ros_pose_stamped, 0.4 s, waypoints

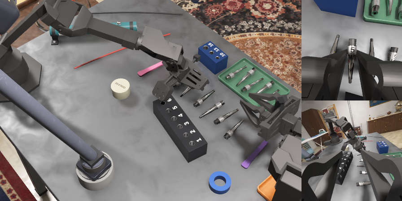R 340 -232 187, -1 99 -14, 98 -2 -18, 37. L 404 -14 33, 40 -4 -91, -8 -100 1, 16. Camera -340 -557 1109, 44 44 -78, 67 -74 -3
right_pose: {position: {x: 0.3403, y: -0.2321, z: 0.1870}, orientation: {x: -0.578, y: -0.483, z: -0.419, w: 0.507}}
right_gripper: {position: 0.0370}
left_pose: {position: {x: 0.4039, y: -0.0136, z: 0.0335}, orientation: {x: 0.977, y: -0.039, z: 0.208, w: 0.014}}
left_gripper: {position: 0.0160}

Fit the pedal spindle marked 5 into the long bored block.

right_pose: {position: {x: 0.3813, y: -0.1746, z: 0.1817}, orientation: {x: -0.649, y: -0.415, z: -0.292, w: 0.567}}
left_pose: {position: {x: 0.3860, y: -0.0458, z: 0.1009}, orientation: {x: 0.929, y: -0.150, z: 0.331, w: 0.078}}
left_gripper: {position: 0.0120}
